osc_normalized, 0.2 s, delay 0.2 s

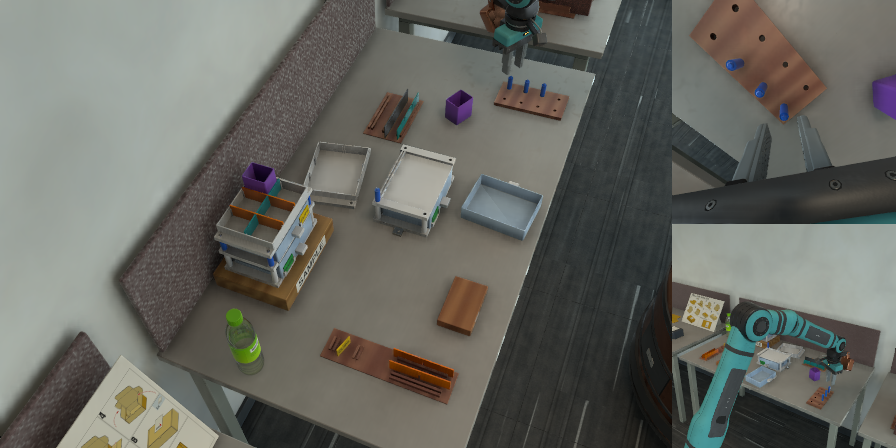R 817 43 721, 0 0 -100, 16 99 0, 30. Camera 93 1246 1860, 48 -39 -78, -70 -71 -8

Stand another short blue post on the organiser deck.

[-0.001, 0.001, -0.147, -0.007, 0.002, 0.000, 0.45]
